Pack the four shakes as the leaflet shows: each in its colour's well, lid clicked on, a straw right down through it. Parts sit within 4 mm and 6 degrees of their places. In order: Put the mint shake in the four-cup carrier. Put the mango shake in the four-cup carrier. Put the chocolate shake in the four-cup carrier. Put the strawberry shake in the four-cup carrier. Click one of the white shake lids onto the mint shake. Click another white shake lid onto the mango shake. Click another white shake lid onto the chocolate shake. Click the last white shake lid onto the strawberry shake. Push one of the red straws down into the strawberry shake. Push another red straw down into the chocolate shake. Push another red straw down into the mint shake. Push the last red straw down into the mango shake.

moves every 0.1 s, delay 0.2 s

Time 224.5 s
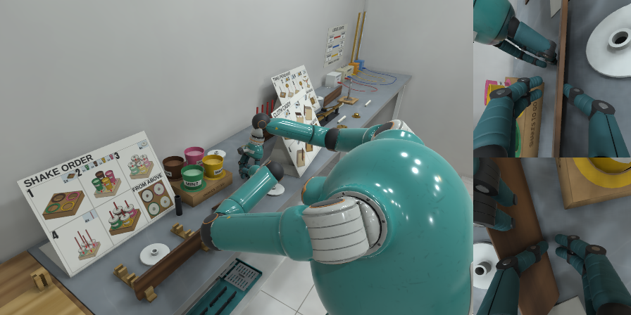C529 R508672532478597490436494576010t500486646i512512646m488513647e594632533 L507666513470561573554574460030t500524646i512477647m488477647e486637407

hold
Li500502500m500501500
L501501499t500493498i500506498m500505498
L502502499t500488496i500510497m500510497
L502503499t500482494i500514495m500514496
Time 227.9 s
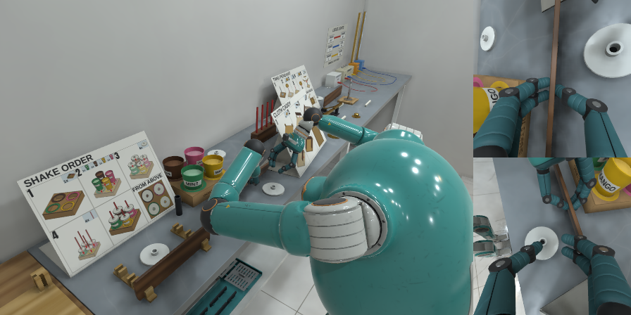C529 R539655519442577475439479576029t500476646i512522647m488522647e644638526 L505664515496585552574538444003t500510643i512491644m488491644e486628415

R504502498 L494498505491500489500
R502502499499500500500 L494499505491500489500
R501501500 L495499504493500491500
L496500503495500493500
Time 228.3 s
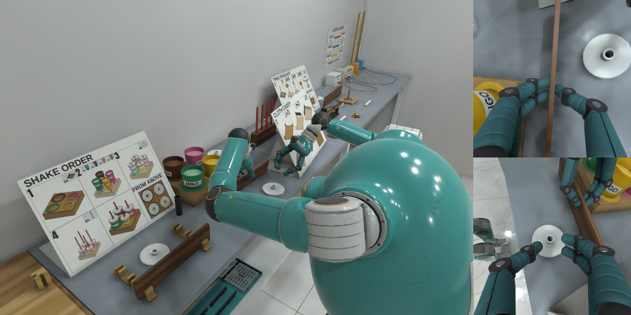C529 R542656518439574473439478576029t500476646i512522647m488522647e647639524 L503663517513591539579515440003t500510643i512491645m488491644e490622421

L497500502496500496500
L499499501498500498500
L499499500499500499500
L499500500
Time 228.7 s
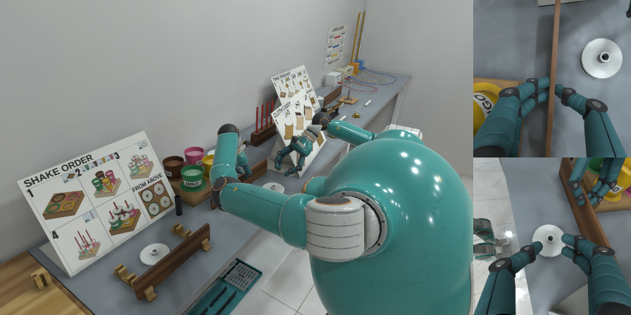C529 R542656518439574473439478576029t500476646i512522647m488522647e647639524 L502663518521592532580503440003t500510643i512491645m488491644e493619425

hold
Lt500484492m500511496
hold
hold
